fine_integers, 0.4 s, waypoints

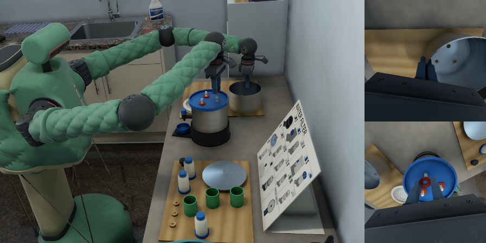R 793 -9 242, 0 0 -100, -36 -93 0, 27. L 947 324 86, 0 0 -100, -22 -97 0, 3. Base. Camera 832 -1430 984, -12 84 -53, 99 9 -8
79286,-927,24160,30870,-5681,-11,2723,94673,32418,8577,31214,-3523,4,286,0,0,0

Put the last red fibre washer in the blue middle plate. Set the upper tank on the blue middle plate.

79272,-1204,24109,30862,-5685,-15,2338,94679,32472,8480,31202,-3531,-2,0,-1,-2,-5
